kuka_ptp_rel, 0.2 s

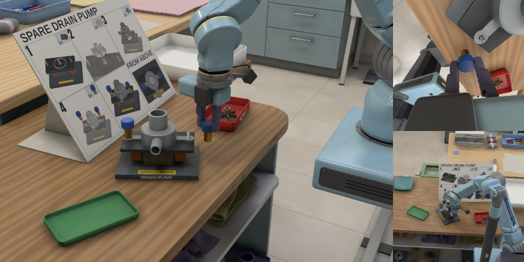R joints -38 29 15 112 -24 47 -32, 360 352 100, 0 0 -100, 98 -17 0, 25. Torso joints 506. Camera -48 1151 547, 43 -78 -46, -87 -49 1

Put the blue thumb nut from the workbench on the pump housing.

PTP_REL {A1 4.74, A2 0.18, A3 5.38, A4 -2.42, A5 -3.88, A6 4.14, A7 -21.39}
GRIP(0.0)
SET_torso({t1 0.9})
